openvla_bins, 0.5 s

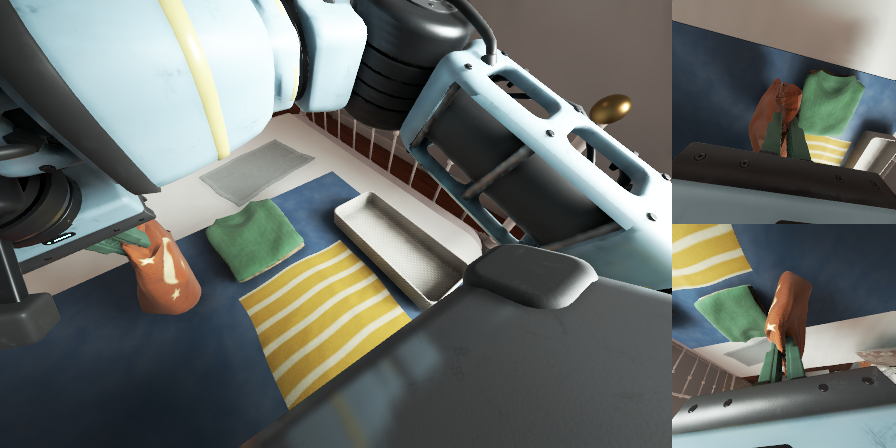R -254 23 278, -22 30 93, -81 47 -35, 7. L -317 -39 334, 1 60 80, 80 -48 35, 9. Base. Head -31 49. Camera 1231, 0 -66 -75

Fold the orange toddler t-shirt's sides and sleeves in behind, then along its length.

128 128 128 128 128 128 13 128 128 128 128 128 128 15 130 104 128 128 128
